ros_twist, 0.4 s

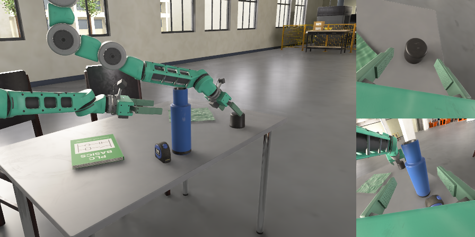R 285 297 925, 77 61 -18, 62 -78 0, 104. L 505 678 819, 43 60 -67, 81 -59 0, 104. Base. Camera 692 -605 1202, -31 90 -31, 95 32 -2

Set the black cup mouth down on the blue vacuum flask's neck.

right_twist: {linear: {x: 0.085, y: 0.069, z: -0.118}, angular: {x: 0.00, y: 0.00, z: 0.00}}
right_gripper: {position: 0.104}
left_twist: {linear: {x: 0.049, y: 0.066, z: -0.079}, angular: {x: 0.00, y: 0.00, z: 0.00}}
left_gripper: {position: 0.104}
cmd_vel: {linear: {x: 0.000, y: 0.000}, angular: {z: 0.000}}
